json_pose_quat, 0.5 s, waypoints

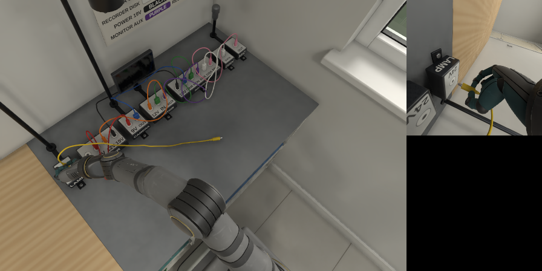R 687 180 886, 86 0 -51, 2 100 4, 2, tips 14 28 91, 18 47 92, 5 38 52. Base. Camera 218 87 1655, 29 -34 -90, -70 -71 5
{"arm": {"position": [0.687, 0.180, 0.886], "rotation": [0.495, 0.019, 0.869, 0.012], "gripper": 0.002, "thumb": [0.014, 0.028, 0.091], "index": [0.018, 0.047, 0.092], "middle": [0.005, 0.038, 0.052]}, "base": [0.000, 0.000, 0.000]}

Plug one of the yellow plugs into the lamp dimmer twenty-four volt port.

{"arm": {"position": [0.702, 0.192, 0.871], "rotation": [0.560, 0.027, 0.828, 0.021], "gripper": 0.000, "thumb": [0.016, 0.040, 0.085], "index": [0.017, 0.035, 0.085]}}
